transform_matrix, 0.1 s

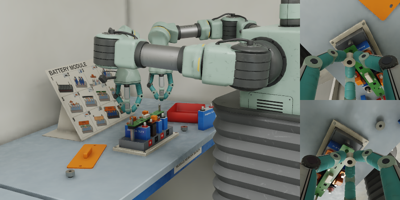R 579 -152 1012, 0 0 -100, -99 -17 0, 15, tips 0 -16 146, 13 7 146, -14 8 146. L 553 70 1015, 0 0 -100, 99 12 0, 14, tips 0 15 146, 13 -8 146, -13 -7 145. Base. Camera -409 1163 1392, 60 -76 -23, -79 -62 -2
right matrix: 0.170 -0.985 0.003 0.579 -0.985 -0.170 0.000 -0.152 0.000 -0.003 -1.000 1.012; gripper: 0.015; thumb: 0.000 -0.016 0.146; index: 0.013 0.007 0.146; middle: -0.014 0.008 0.146
left matrix: -0.118 0.993 0.001 0.553 0.993 0.118 0.000 0.070 -0.001 0.001 -1.000 1.015; gripper: 0.014; thumb: 0.000 0.015 0.146; index: 0.013 -0.008 0.146; middle: -0.013 -0.007 0.145
base: 0.000 0.000 0.000

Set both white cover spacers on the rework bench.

right matrix: 0.297 -0.955 -0.005 0.585 -0.955 -0.297 -0.005 -0.195 0.003 0.006 -1.000 0.982; gripper: 0.000; thumb: 0.000 -0.011 0.143; index: 0.008 0.005 0.143; middle: -0.007 0.004 0.143
left matrix: 0.013 1.000 0.000 0.566 1.000 -0.013 0.000 0.111 0.000 0.000 -1.000 0.989; gripper: 0.000; thumb: 0.000 0.007 0.142; index: 0.004 -0.002 0.140; middle: -0.005 -0.003 0.141
